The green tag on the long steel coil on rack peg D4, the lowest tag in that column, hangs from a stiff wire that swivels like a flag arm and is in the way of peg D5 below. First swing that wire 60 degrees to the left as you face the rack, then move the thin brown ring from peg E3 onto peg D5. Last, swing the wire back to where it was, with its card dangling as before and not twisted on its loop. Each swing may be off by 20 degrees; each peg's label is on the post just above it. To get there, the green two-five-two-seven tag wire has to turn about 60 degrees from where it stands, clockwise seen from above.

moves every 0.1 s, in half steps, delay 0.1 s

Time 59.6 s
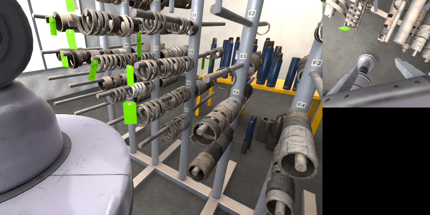C524 R522491381500600500600500504110e470421321

hold
R500502500
R500510500e500510500
R500518500e500520500
R500526500e500528500
R500534500e500534500
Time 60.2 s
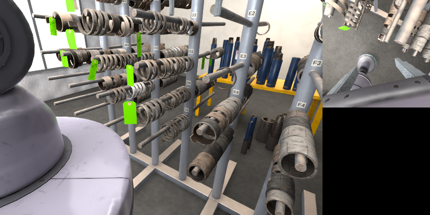C524 R522494381500600500600500504110e470424321

R500544500e500540500
R500550500e500542500
R500548500e500542500
R500544500e500542500
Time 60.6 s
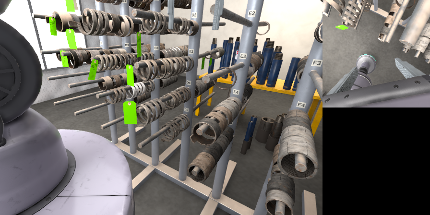C524 R522504381500600500600500504110e470433321

R500542500e500542500
R500540500e500542500
R500540500e500542500
R500542500e500542500
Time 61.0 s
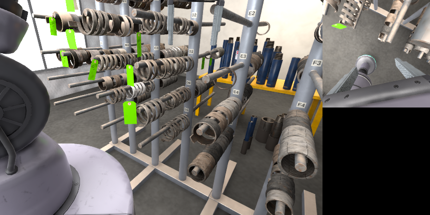C524 R522513381500600500600500504110e470443321

R500544500e500542500
R500542500e500542500
R500542500e500542500
R500540500e500542500
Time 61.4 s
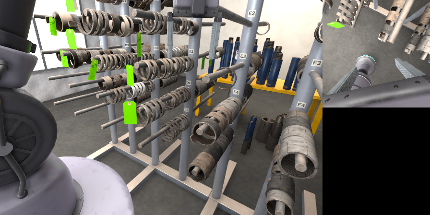C524 R522522381500600500600500504110e470452321

R500540500e500542500
R500542500e500542500
R500544500e500542500
R500540500e500542500
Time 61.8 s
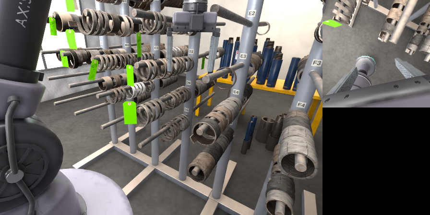C524 R522530381500600500600500504110e470459321

R500542500e500542500
R500542500e500542500
R500542500e500542500
R500542500e500542500
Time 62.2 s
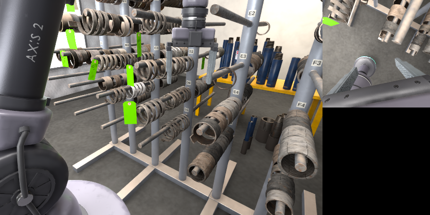C524 R522541381500600500600500504110e470470321

R500540500e500542500
R500540500e500542500
R500540500e500542500
R500538500e500542500
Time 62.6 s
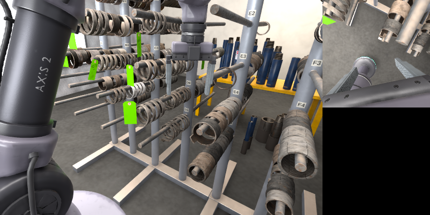C524 R522550381500600500600500504110e470480321

R500530500e500542500
R500520500e500530500
R500512500e500514500
hold
